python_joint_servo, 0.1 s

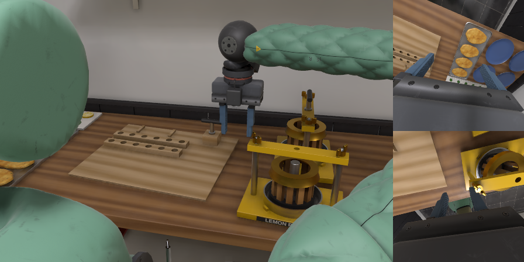R joints 119 52 -106 118 -71 89 73, 659 -215 195, 0 0 -100, -17 -99 0, 50. L joints 117 61 -92 105 108 -107 47, 697 377 316, 0 0 -100, 0 100 0, 110. Torso joints 551. Camera -158 -247 582, 89 14 -43, 15 -99 -2
right.servo_j([2.075, 0.904, -1.843, 2.053, -1.244, 1.549, 1.269])
right.gripper.move(0.050)
left.servo_j([2.038, 1.061, -1.605, 1.831, 1.891, -1.865, 0.813])
left.gripper.move(0.110)
torso.move(0.551)

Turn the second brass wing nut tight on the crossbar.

right.servo_j([2.060, 0.913, -1.831, 2.034, -1.258, 1.560, 1.134])
